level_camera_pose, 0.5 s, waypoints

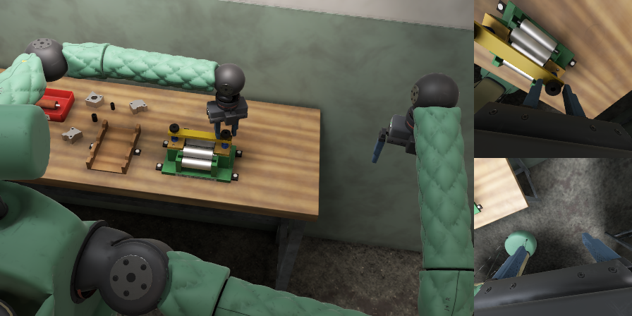R 430 844 731, 0 100 0, 97 0 -25, 110. L 30 1080 1027, 0 100 0, 96 0 28, 40. Base. Camera 1228, 4 76 65, 100 -6 0
R607711433500600500597500475110 L507770507500600500596500528040 B500500500

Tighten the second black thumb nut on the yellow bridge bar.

L507770507500600500560500580017
